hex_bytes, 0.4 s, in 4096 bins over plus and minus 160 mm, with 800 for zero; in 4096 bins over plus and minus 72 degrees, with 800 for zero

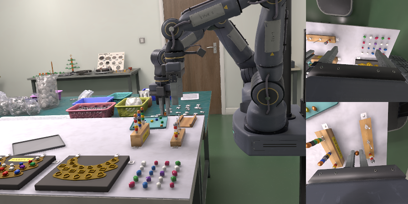R 25 324 1307, 0 100 0, 94 0 -33, 12. L 65 218 1069, 0 100 0, -20 0 -98, 110. Base. Camera 1297, -2 21 98, 100 8 0

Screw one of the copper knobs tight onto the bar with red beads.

5A7A4C7F97FB8026AAFEE800800800800800800000800800800
